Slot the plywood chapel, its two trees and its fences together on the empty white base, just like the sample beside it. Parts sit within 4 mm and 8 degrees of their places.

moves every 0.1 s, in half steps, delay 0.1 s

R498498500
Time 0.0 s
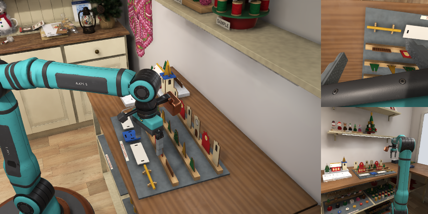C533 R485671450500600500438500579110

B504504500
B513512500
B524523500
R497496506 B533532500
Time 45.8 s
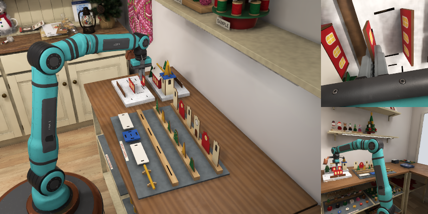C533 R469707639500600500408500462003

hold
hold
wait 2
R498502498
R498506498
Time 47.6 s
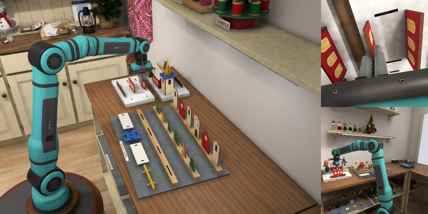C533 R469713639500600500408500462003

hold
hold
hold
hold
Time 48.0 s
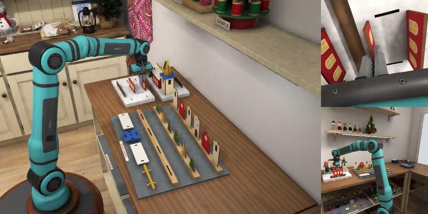C533 R469715639500600500408500462003

R500498498500500500514
hold
hold
R498496498
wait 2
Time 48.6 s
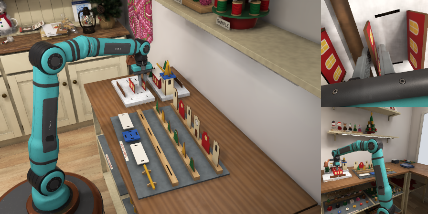C533 R469715639500600500408500462017

hold
hold
R500482498
R500466498
R498444498
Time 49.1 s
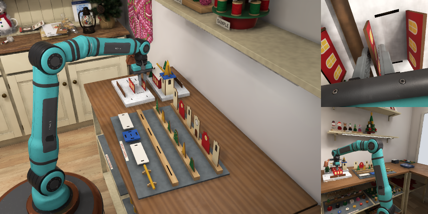C533 R469713639500600500408500462017

R498432496
R504434482
R512446461
R523458428
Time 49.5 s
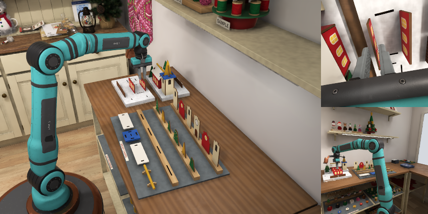C533 R470703638500600500408500462017

R532464403500502500503
R537468383
R540472377
R540476373
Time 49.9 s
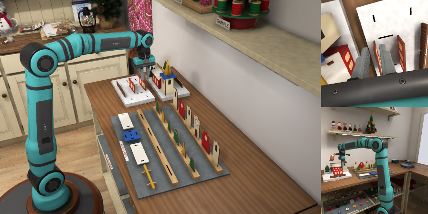C533 R475697621500600501407500463020

R540480373
R540482373498502500500
R542482374
R543484372498502498500
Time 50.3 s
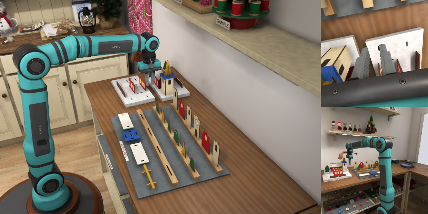C533 R483694598499600501407500463020

R543486372498502498503
R541486371
R540488373498502500500
R543492372
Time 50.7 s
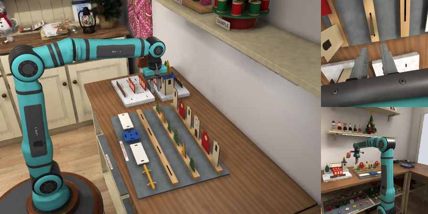C533 R490691576500600501407500464023

R543492372500502500500
R543494372
R540494373498502498500
R540498373
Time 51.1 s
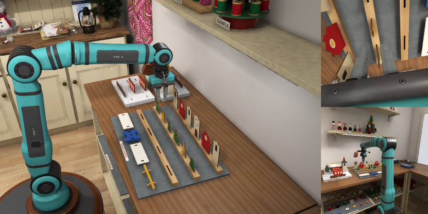C533 R497690556499600501406500465023

R541500371498502500500
R543502372498502500500
R543502372
R542504374498502500500
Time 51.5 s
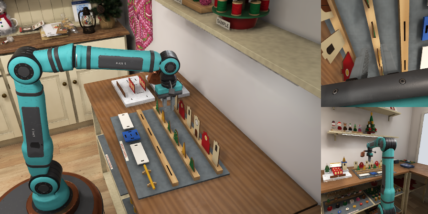C533 R505691531500600501406500466023

R540506373
R542508374498502498500
R542510374498502498500
R542512374
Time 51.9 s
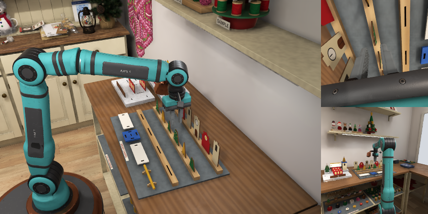C533 R513692508500600501406500467023

R540512373498502500500
R540516373
R540518375498502500500
R537524387
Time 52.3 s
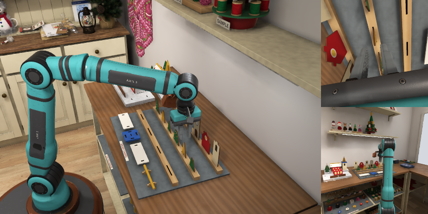C533 R521695486500600501405500468023

R532526403
R520530436
R509528465
R501518488
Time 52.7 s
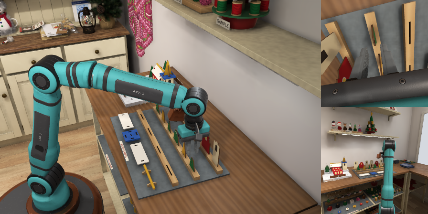C533 R526700470500600501405500468023

hold
R498500500
hold
hold
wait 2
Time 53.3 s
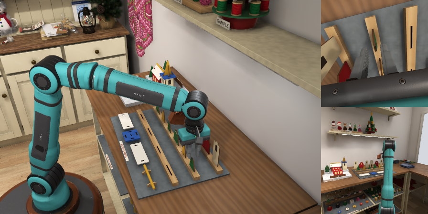C533 R526702469500600500405500468023

R496496504
hold
hold
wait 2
R498510500
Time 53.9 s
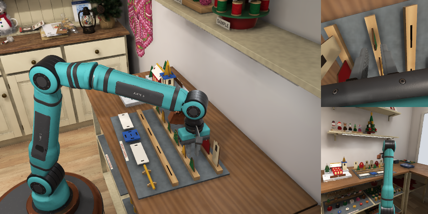C533 R526702470500600500405500468023

R496524500
R496542500
R498550500
R498548500
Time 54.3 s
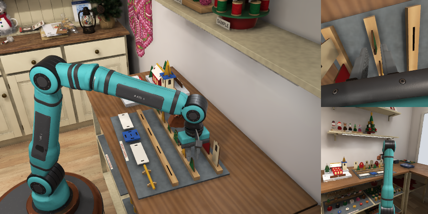C533 R526707470500600500405500468023

R498538500
R496520500
hold
hold
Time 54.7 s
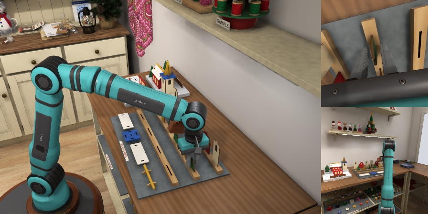C533 R526714469500600500405500468023

R498498502500502500477
hold
hold
R498496500
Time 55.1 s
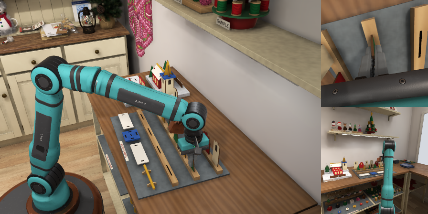C533 R526714470500600500405500469004

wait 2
R498482500
R496466502
R487446507
R472438517
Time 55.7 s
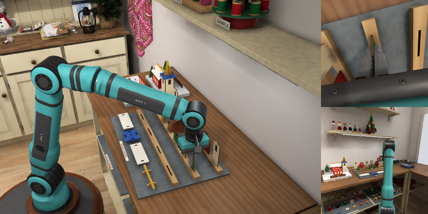C533 R526712470500600500405500469004

R442442537500498500500
R416456554
R397474566
R392486574
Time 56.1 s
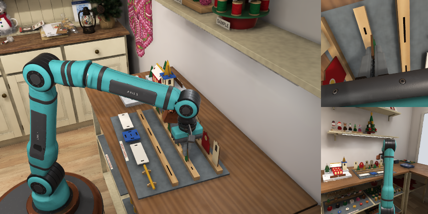C533 R518703475500600500405500468004

R398494582500498500500
R407496591
R416496602
R425496609502498502500
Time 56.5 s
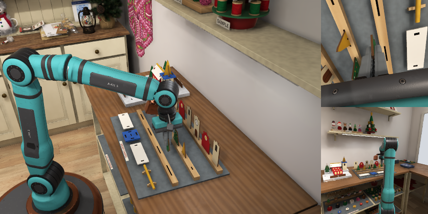C533 R500701489501600499405500467004

R435498614
R444498619502498500500
R452496624502498500500
R458496626
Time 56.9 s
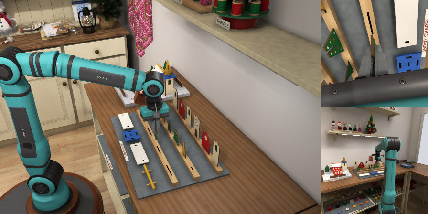C533 R488701509500600499406500467004

R466496627502498500500
R469498628
R473498630502496500500
R477496630
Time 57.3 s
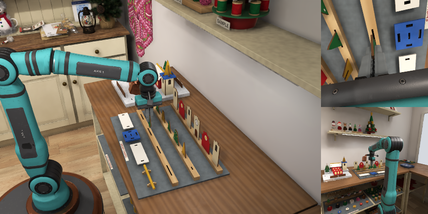C533 R482701531500600499406500466004

R481496633
R483496633
R487498633502498500500
R489498632
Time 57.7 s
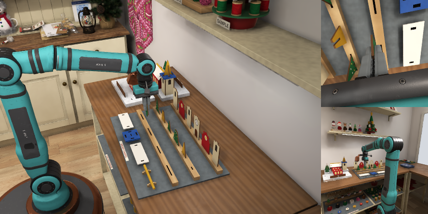C533 R478701554500600499407500465004

R493498632
R493496634502498500500
R495498634
R497498634502498500500
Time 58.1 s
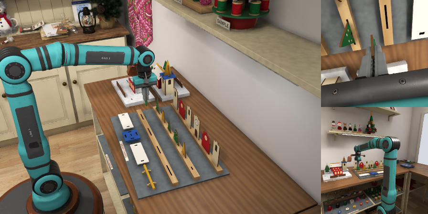C533 R477701578500600499407500464004

R497500632502498500500
R498504628
R499510612502498500500
R499516592
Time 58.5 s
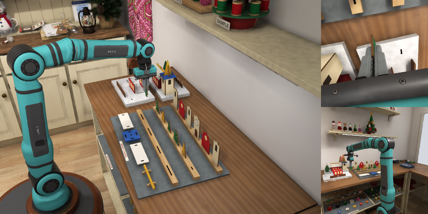C533 R476701601500600500407500463004

R498522558502498500500
R499524530
R499518510
hold
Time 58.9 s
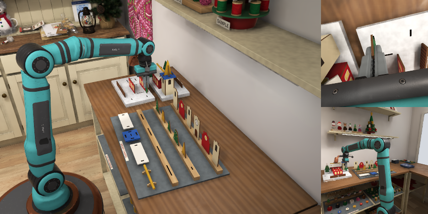C533 R476705613500600500408500462004

hold
R500498498
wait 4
R500498498
hold
hold
R498498498
